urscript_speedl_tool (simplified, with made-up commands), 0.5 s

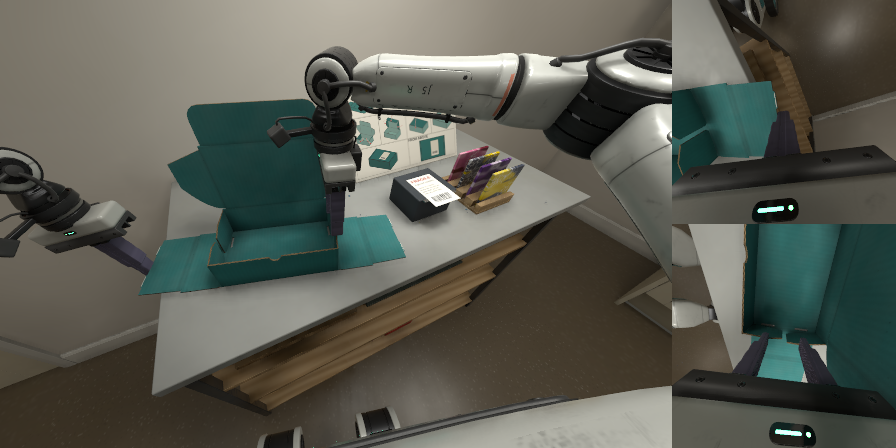R -4 336 344, 0 100 1, -17 -1 99, 57. L -409 422 273, 20 98 3, -97 20 -16, 0. Base. Head -10 46. Camera 420, 0 72 70, 100 0 0

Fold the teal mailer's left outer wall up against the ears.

right: speedl(in_tool([0.000, 0.000, 0.000, 0.00, 0.00, 0.00]), a=5)
right: rq_move(140)
left: speedl(in_tool([0.001, -0.054, -0.091, -0.14, -0.01, -0.01]), a=5)
left: rq_move(255)
set_base([0.000, 0.000, 0.000])
set_head([0.00, 0.00])
